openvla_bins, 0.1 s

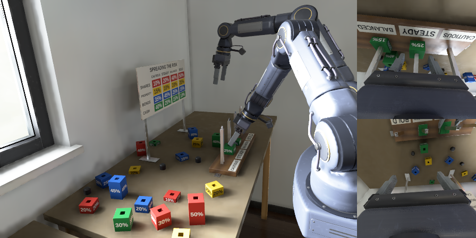R 198 -190 1181, -9 93 36, -43 29 -85, 110. L 240 91 1071, -39 79 47, -43 29 -85, 63. Base. Camera 493, -6 -96 -29

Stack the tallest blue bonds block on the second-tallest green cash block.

128 128 128 128 128 128 255 128 110 122 127 127 127 147 128 128 128
